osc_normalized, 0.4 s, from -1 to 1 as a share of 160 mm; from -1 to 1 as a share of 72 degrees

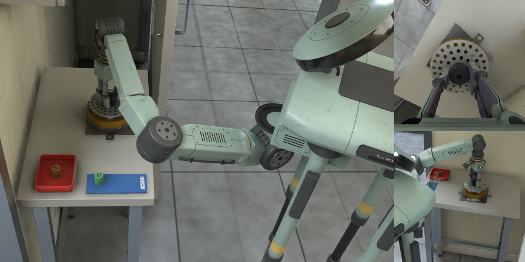R 744 -3 941, 0 0 -100, 42 91 0, 37. Camera 205 1013 1919, 17 -70 -69, -93 -34 12

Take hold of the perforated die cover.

[0.000, 0.000, 0.000, 0.000, 0.000, 0.000, 0.22]
